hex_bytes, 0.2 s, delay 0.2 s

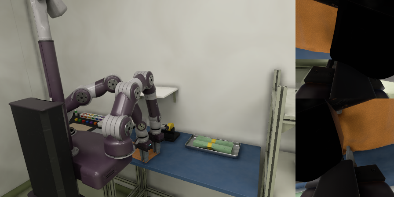R 14 645 1082, -1 100 -2, -71 0 71, 13. L -59 645 999, 2 100 2, 76 0 -65, 14. Base. Camera 1480, -2 27 96, 100 6 0

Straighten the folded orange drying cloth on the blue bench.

7FB7FA7F3800800800E6D800800800800800800E73800800800
